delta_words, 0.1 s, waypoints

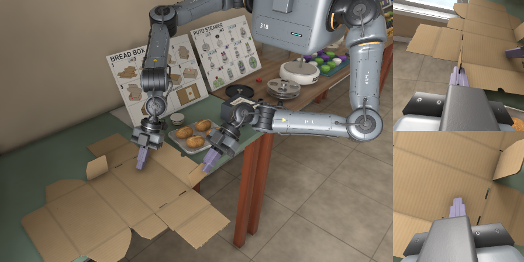R -176 699 837, -26 90 -36, -94 -14 32, 0. L 36 664 784, -56 64 -52, -68 0 73, 2. Camera 1520, 1 56 83, 100 -1 0

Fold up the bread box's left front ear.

R right 3 down 1 away 2 ccw 6 L left 4 up 14 away 8 tipaway 13 ccw 6 tipright 12 close 2
